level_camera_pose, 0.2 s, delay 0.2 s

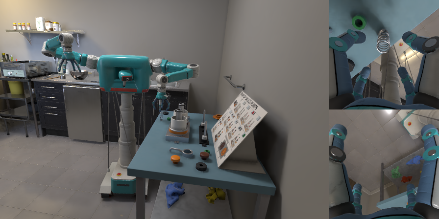R -664 161 1372, 0 100 0, 100 0 0, 126, tips 0 -73 123, 72 0 123, 0 72 123, -72 0 123. L -10 409 1351, 0 100 0, -14 0 -99, 75, tips 0 44 123, 44 0 123, 0 -44 123, -44 0 123. Base. Camera 500, 1 29 96, 100 -4 0
R334540593500600500600500500126t500500500i500500500m500500500r500500500 L498602588500600500486500401075t500500500i500500500m500500500r500500500 B500500500

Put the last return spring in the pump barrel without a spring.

L498605588500600500486500401065t500492500i492500500m500508500r508500500
